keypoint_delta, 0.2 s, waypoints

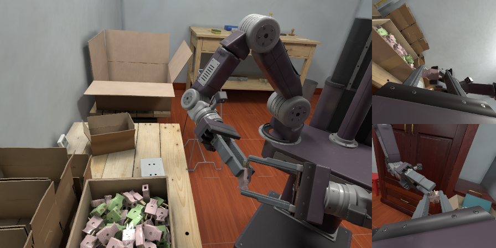R 152 330 399, 39 20 -90, -79 -42 -44, 28. L 164 328 380, -95 -2 30, 20 -77 60, 61. Camera 552, 4 49 87, 100 -8 0

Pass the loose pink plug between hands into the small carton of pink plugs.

R500500500477488487522512512 L500500500507475518494523482
